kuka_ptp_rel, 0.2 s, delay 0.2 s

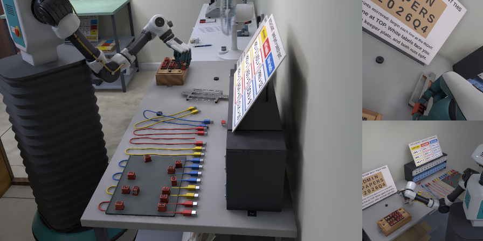R joints 25 1 96 -31 -98 49, 506 -321 963, 0 0 -100, 51 -86 0, 7, tips 15 32 124, 15 62 126, 7 45 63, -10 42 56, -22 42 51. Torso joints 403. Base. Camera -540 -1585 1570, 55 69 -48, 76 -65 -7

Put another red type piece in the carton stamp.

PTP_REL {A1 0.00, A2 0.05, A3 -0.10, A4 0.09, A5 0.06, A6 0.06}
GRIP(0.0)
SET_base({forward 11.3, left 24.2, turn_left 3.89})
